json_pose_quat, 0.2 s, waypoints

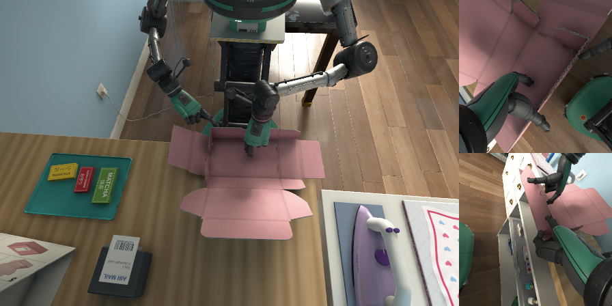R 348 -163 825, 4 6 -100, 56 82 7, 0, tips 31 83 87, 27 148 90, 6 41 64, -10 38 59, -24 37 54. L 411 58 844, -45 14 -88, -85 26 47, 96, tips 14 10 123, 17 -105 123, 4 -106 125, -10 -38 59, -26 -36 54. Base. Camera 861 28 1551, -47 -6 -88, -10 99 -2
{"right": {"position": [0.348, -0.163, 0.825], "rotation": [0.013, 0.295, 0.955, 0.033], "gripper": 0.000, "thumb": [0.031, 0.083, 0.087], "index": [0.027, 0.148, 0.090], "middle": [0.006, 0.041, 0.064], "ring": [-0.010, 0.038, 0.059], "little": [-0.024, 0.037, 0.054]}, "left": {"position": [0.411, 0.058, 0.844], "rotation": [0.143, 0.578, -0.779, -0.195], "gripper": 0.096, "thumb": [0.014, 0.010, 0.123], "index": [0.017, -0.105, 0.123], "middle": [0.004, -0.106, 0.125], "ring": [-0.010, -0.038, 0.059], "little": [-0.026, -0.036, 0.054]}, "base": [0.000, 0.000, 0.000]}

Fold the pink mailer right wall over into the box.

{"right": {"position": [0.350, -0.163, 0.825], "rotation": [0.011, 0.302, 0.953, 0.034], "index": [0.024, 0.138, 0.102], "middle": [0.006, 0.040, 0.064], "ring": [-0.010, 0.037, 0.059], "little": [-0.024, 0.037, 0.055]}, "left": {"position": [0.407, 0.059, 0.835], "rotation": [0.158, 0.573, -0.776, -0.211], "thumb": [0.012, 0.003, 0.125], "index": [0.016, -0.106, 0.123], "middle": [0.006, -0.113, 0.125], "ring": [-0.010, -0.037, 0.059], "little": [-0.026, -0.036, 0.055]}}
